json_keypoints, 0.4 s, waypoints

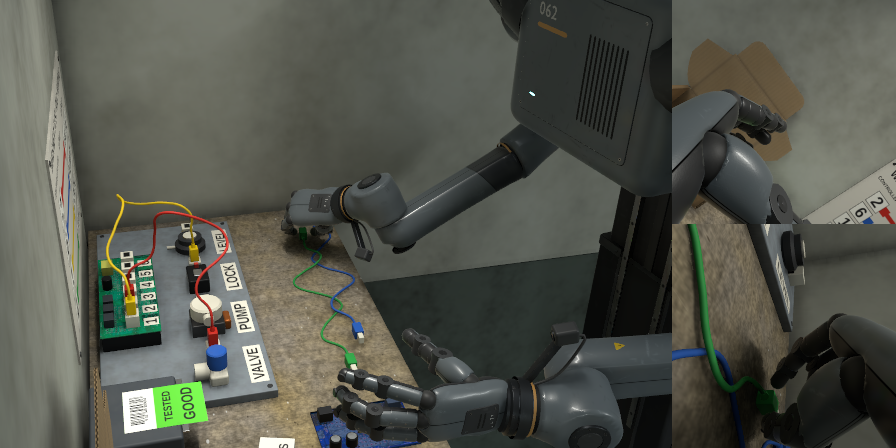R 291 -484 25, -18 -68 -71, 89 -42 19, 11, tips 17 27 123, 25 66 125, 6 44 75, -13 40 66. L 446 137 218, 47 -88 8, -88 -47 -4, 96, tips 17 13 122, 29 -106 123, 6 -107 125, -18 -107 121. Base. Camera 788 773 788, -36 -80 -49, -92 40 2
{"right": {"points": [311.8, -401.9, 110.7, 276.9, -477.1, 22.5, 304.6, -490.2, 28.3], "thumb": [17.3, 27.0, 123.4], "index": [25.2, 65.7, 124.5], "middle": [5.6, 43.7, 74.8], "ring": [-13.1, 40.1, 66.4]}, "left": {"points": [390.0, 243.2, 208.9, 394.8, 110.2, 215.7, 497.1, 164.7, 220.6], "thumb": [16.8, 12.6, 122.0], "index": [29.1, -106.0, 123.5], "middle": [5.6, -106.9, 124.6], "ring": [-18.0, -107.0, 121.0]}, "base": [0.0, 0.0, 0.000]}

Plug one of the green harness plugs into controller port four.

{"right": {"points": [310.9, -402.4, 104.6, 276.1, -477.6, 16.4, 303.7, -490.7, 22.2], "thumb": [17.3, 28.9, 123.4], "index": [25.2, 63.8, 124.6], "middle": [5.6, 43.8, 74.2], "ring": [-13.2, 39.7, 65.8]}, "left": {"points": [390.0, 243.5, 208.8, 394.8, 110.5, 215.7, 497.1, 165.0, 220.6]}}
